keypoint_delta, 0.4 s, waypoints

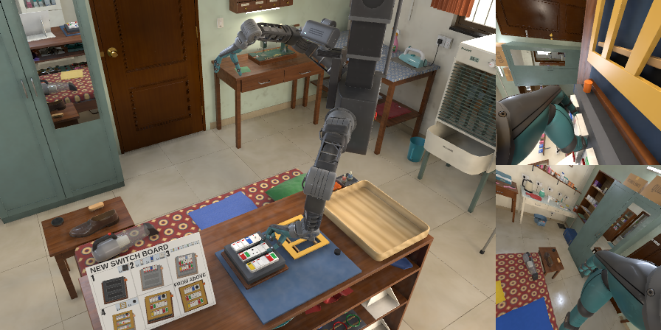R -87 728 1767, 0 100 0, -94 0 33, 96, tips 15 -12 123, 21 106 124, 4 106 125, -13 107 122. L 85 1305 1227, -67 62 -40, 54 3 -84, 24, tips 11 -20 124, 15 -72 125, 6 -45 63, -11 -43 56. Base. Camera 1380, 0 58 82, 100 0 0

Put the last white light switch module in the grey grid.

R500499501501501500501501500 L499500500494499512510501488t507462487i506539484m500500499r500500500 B500500500
